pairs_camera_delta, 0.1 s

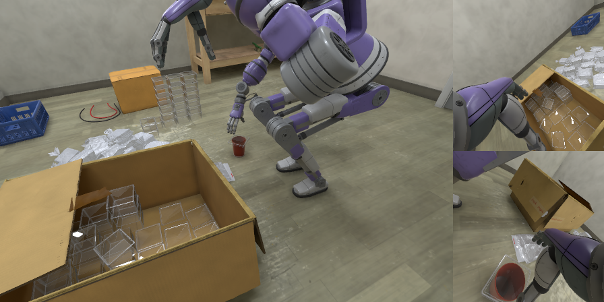R 70 -137 1289, 5 81 58, -44 54 -72, 96, tips 15 -27 115, 21 121 115, 4 123 115, -12 123 111. L -92 -216 509, 5 81 58, 97 -18 16, 96, tips 15 12 123, 21 -106 124, 4 -106 125, -12 -107 122. Camera 841, -5 -81 -58

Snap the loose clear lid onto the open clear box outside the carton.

R: position x=+10 y=+16 z=+17 rotation rx=+0.1 ry=-0.4 rz=-0.2 thumb thumb_x=+0 thumb_y=-3 thumb_z=-2 index index_x=+0 index_y=+1 index_z=-1 middle middle_x=+0 middle_y=+0 middle_z=+0 ring ring_x=+0 ring_y=+0 ring_z=+0 | L: position x=+0 y=+0 z=+0
